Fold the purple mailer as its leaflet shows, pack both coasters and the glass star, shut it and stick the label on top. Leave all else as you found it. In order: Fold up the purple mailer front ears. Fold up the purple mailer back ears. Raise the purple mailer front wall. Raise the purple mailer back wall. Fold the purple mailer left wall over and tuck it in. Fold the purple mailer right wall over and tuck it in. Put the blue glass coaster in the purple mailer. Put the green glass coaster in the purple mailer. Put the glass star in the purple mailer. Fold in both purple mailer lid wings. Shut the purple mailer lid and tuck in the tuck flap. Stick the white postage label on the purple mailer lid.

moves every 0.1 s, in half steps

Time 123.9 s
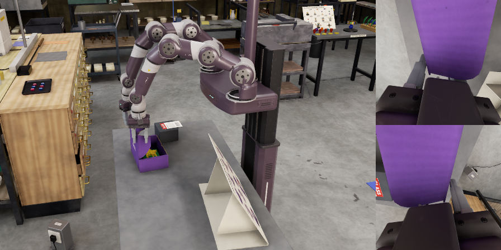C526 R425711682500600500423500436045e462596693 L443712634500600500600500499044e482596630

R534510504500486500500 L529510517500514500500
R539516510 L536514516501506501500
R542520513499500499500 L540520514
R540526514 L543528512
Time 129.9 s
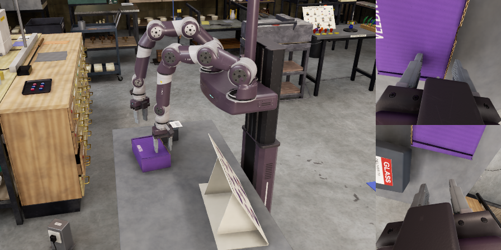C526 R435719702500600500428500431043e461597706 L468736655499600500594501535060e485612649

R518498535499510514529 L503482500
R535498571499520531500 L503464494
R543496585501524537500 L509464465500500500500
R545496587503524535500e516496564 L514476433e498484474
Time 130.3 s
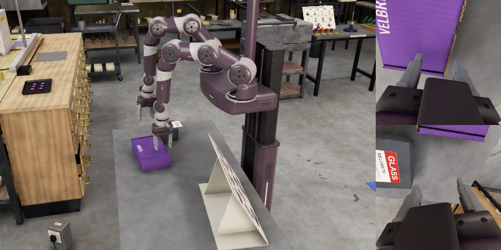C526 R440719715483598500421486440072e465594715 L468731652499600500594501535060e485606646

R543496588506524536500 L515484416
R540498582508524539500 L514484411
R538498577511526539500 L514484411
R532498574508526536500 L513484414
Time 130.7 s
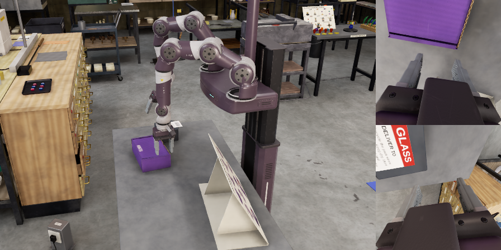C526 R448719731460591508418469452072e469598729 L470728636499600500594500535060e483602632

R525500577500520524500 L516484414
R521502582490510512500 L516482414
R530506571474500507500 L515482416
R549506553460494507500 L513482414
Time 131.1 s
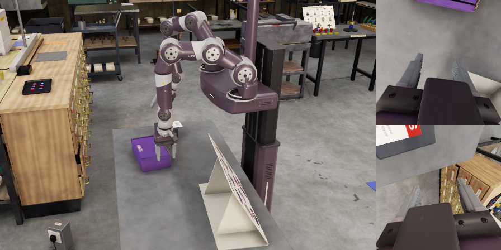C526 R454720750448585506419453464072e479603751 L474724616500600500594500535060e483598616

R574504530456492505500 L512482413e521488429
R586502508462492503500 L511482411500500500500e528488430
R558500495477494502500 L511482411e530488432
L508482417e527490437
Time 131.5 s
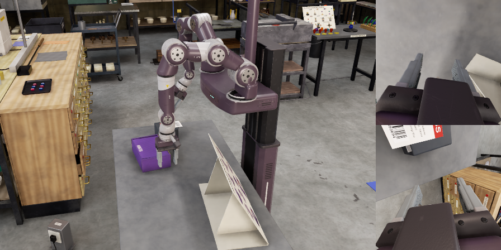C526 R468721754446582483422443473072e497605772 L477721600500600500594501535060e488595600

R502500496 L504490445e519492461
R500500497500500500500 Le506498489
hold
R501498501
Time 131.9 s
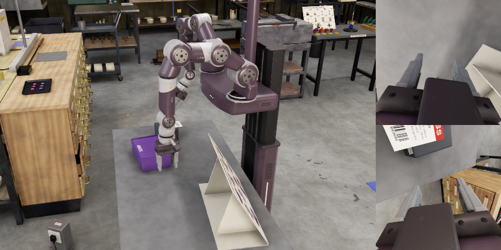C526 R469721753446582481423443474072e498606772 L477720591500600500594500535060e490594595

hold
hold
hold
hold
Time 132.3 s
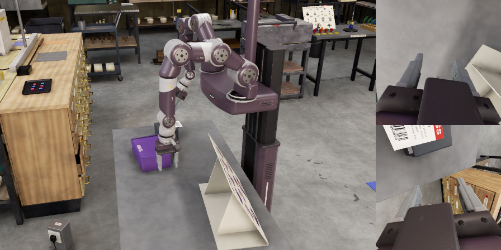C526 R469721754446582481423443474072e498606772 L477720591500600500594500535060e490594595

R501498499
R501498499
hold
hold
B499504500
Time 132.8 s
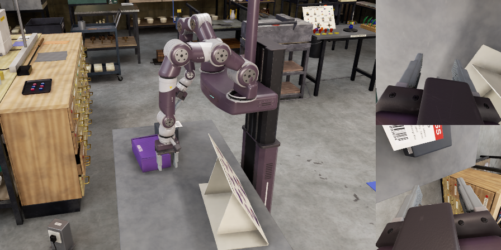C526 R468721754446582481423443474072e497606772 L477720591500600500594500535060e490594595

B495515500
L504500496500500500500 B490530500
B486542500
B484549500
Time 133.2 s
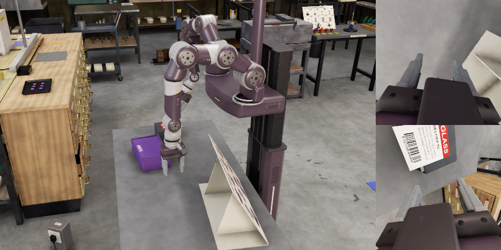C526 R477721742446582481423443474072e504605762 L485720579500600500594500535060e497594585

B484548500
B487541500
B491528500
B496513500
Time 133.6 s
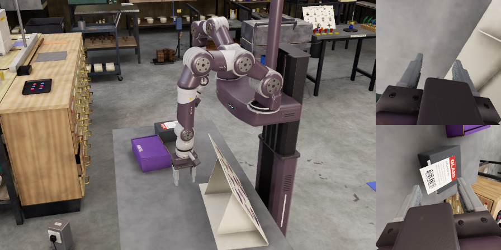C526 R487721726445582482423442473072e515606747 L496720564499600501594500535060e508594570

hold
hold
hold
hold
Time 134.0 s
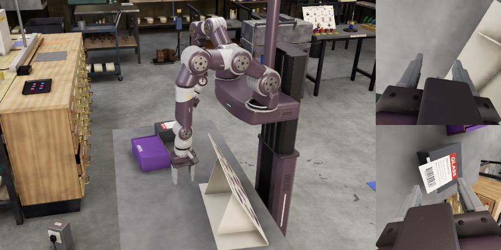C526 R486722729446582481422443474072e515606746 L494720566500600500594500535060e508594570

hold
hold
hold
hold
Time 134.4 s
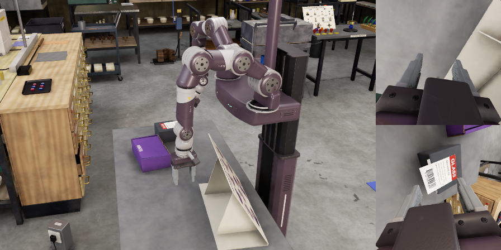C526 R486721728446582481423443473072e515606746 L495720565500600500594500535060e508594569

R490522501
R482542501
R478544496
R480534494
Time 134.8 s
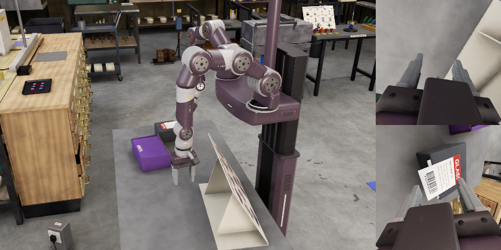C526 R482730727446582481423442474072e511613745 L495720565500600500594500535060e508594569

R487520495
R494510497
hold
hold
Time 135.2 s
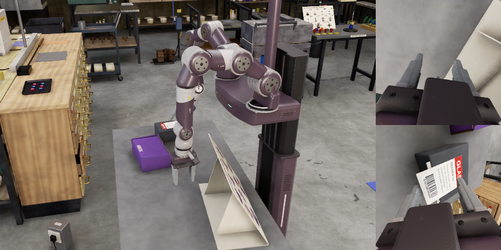C526 R480732727446582481423442474072e509616744 L495720565500600500594500535060e508594569

hold
R501498499500500500460
R501498499500500500460
R501498499500500500460
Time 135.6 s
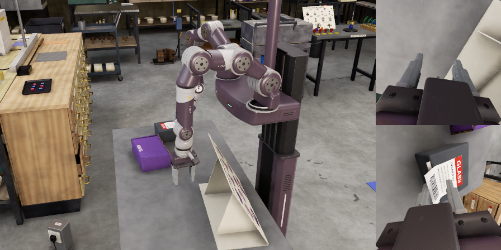C526 R480732727446582481422443474032e509616744 L495720565500600500594500535060e508594569

R501498499500500500468
hold
hold
hold
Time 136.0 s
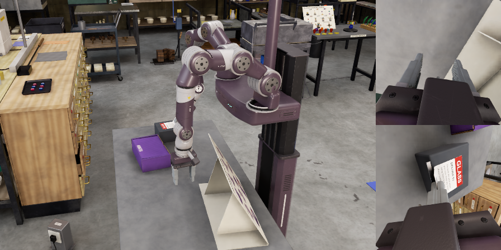C526 R480732727446582481422443473000e509616744 L495720565500600500594500535060e508594569

hold
R501490499
R497480497
R493472495
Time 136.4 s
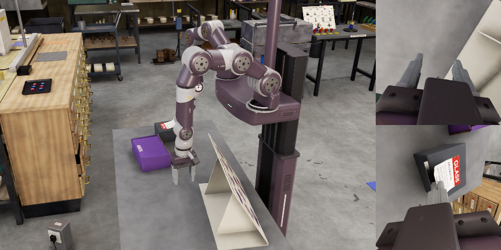C526 R480729727446582481422443473000e509614744 L495720565500600500594500535060e508594569

R486468494
R482464492
R478462491
R474456489
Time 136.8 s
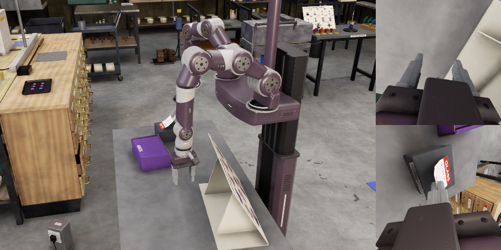C526 R476723725446582482422443474000e505607740 L495720565500600500594500535060e508594569

R471448489
R472442488
R476442489
R486462494
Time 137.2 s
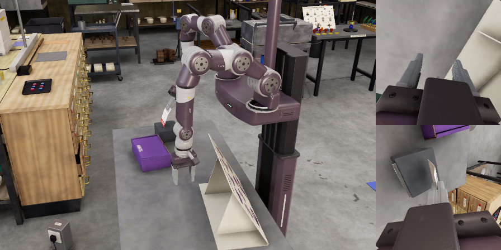C526 R469710723446582482422443474000e502595734 L495720565500600500594500535060e508594569

hold
hold
hold
hold
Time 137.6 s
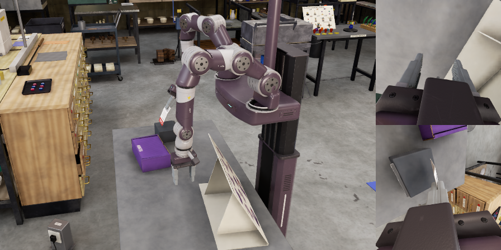C526 R468709723446582481422443474000e502593733 L495720565500600500594500535060e508594569

hold
R487498463
R470500427
R465502412500498500500
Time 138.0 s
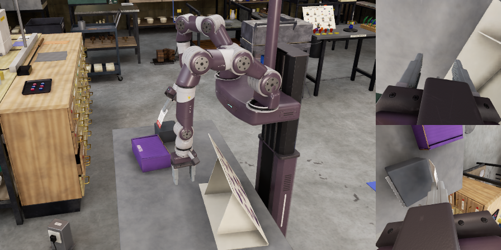C526 R464710713446582481422443474000e497594727 L495720565500600500594500535060e508594569

R465502412
R467500414500498500500
R468500415
R468500415500498500500
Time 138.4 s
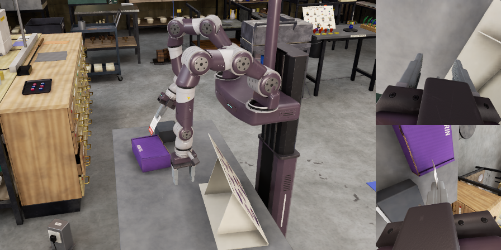C526 R457710696446582481423443473000e488594709 L495720565500600500594500535060e508594570

R465500415
R465502415500498500500
R465502415500496500500
R465500415
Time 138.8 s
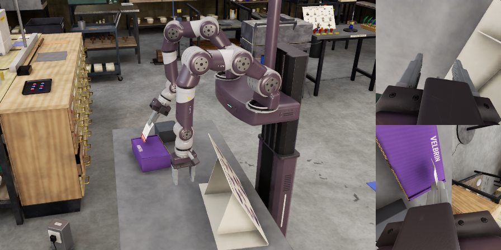C526 R447711675447582480423443471000e484595690 L495720565500600500594500535060e508594570

R468500421500498503500
R482500451
R495498483
hold
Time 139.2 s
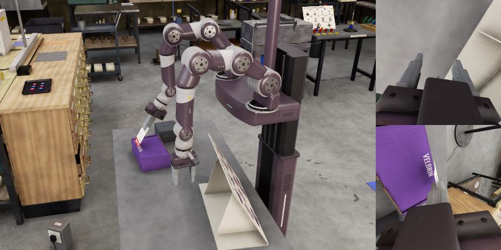C526 R444711666446582480424443471000e483596680 L495720565500600500594500535060e508594570

hold
hold
hold
R503498503
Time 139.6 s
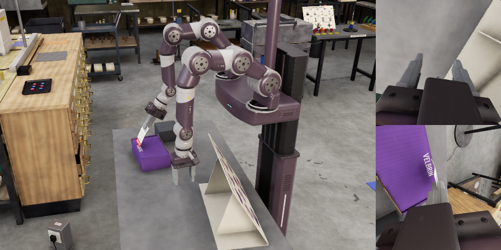C526 R444711666446582480424442471000e483596680 L495720565500600500594500535060e508594569

hold
R503498503
hold
hold
hold
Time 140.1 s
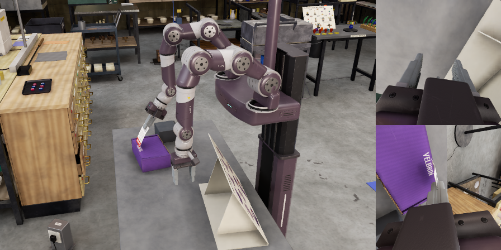C526 R444711667446582480424442471000e483596680 L495720565500600500594500535060e508594569

R504514504500502500500
R510528507
R524532511500502500500
R533528513
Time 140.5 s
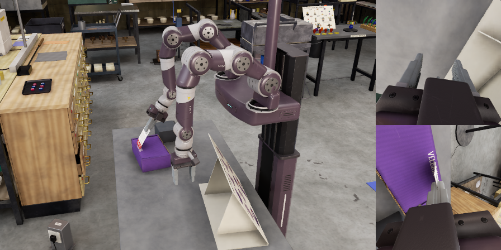C526 R446716668446582480423443472000e482600681 L495720565500600500594500535060e508594569

R539530513
R535534511
R529540511
R524542508
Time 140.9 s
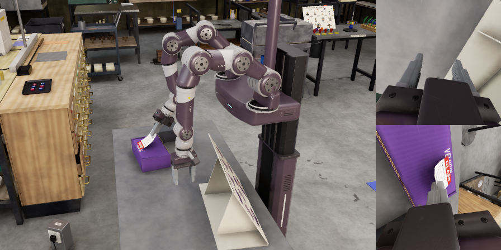C526 R453724670446582480423443472000e481609683 L495720565500600500594500535060e508594569

R517540506
R511536503
R506524500
R503512500500500500510
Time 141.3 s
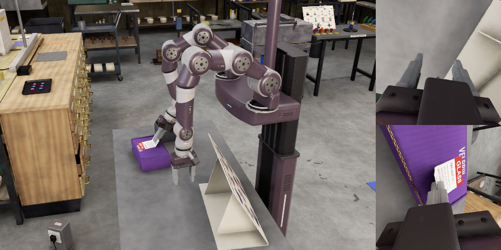C526 R455732671446582480423442472000e480617683 L495720565500600500594500535060e508594569

hold
hold
hold
hold
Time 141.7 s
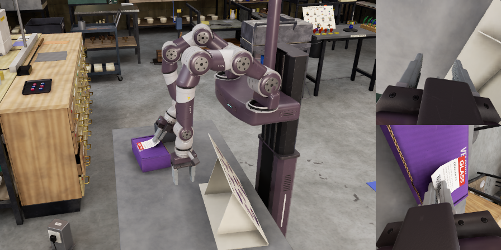C526 R455733671446582480423442472010e480617683 L495720565500600500594500535060e508594569

hold
R504496502
R508488503
R515480505
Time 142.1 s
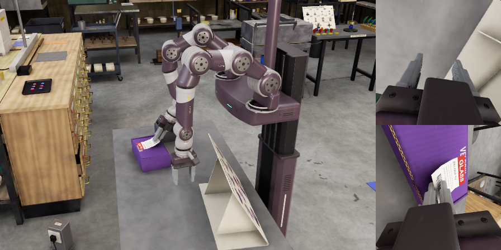C526 R456731672446582480423442472010e480616683 L495720565500600500594500535060e508594569

R521468508 L503498500
R524464508
R515476505
R507492502
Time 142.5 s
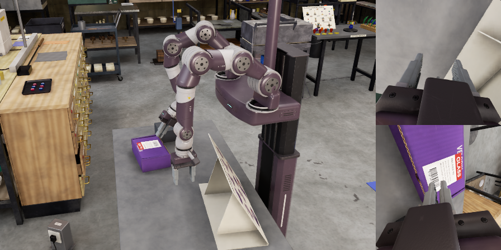C526 R460726673446582480423442472010e482611685 L495720565500600500594500535060e508594569

hold
hold
R472504490500500500490
R443510479
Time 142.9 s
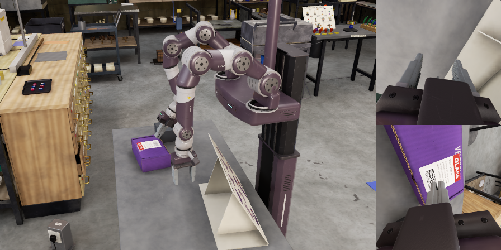C526 R455727671446582480423443472000e481611684 L495720565500600500594500535060e508594569

R432514473
R433514475
R434512476
R439512478
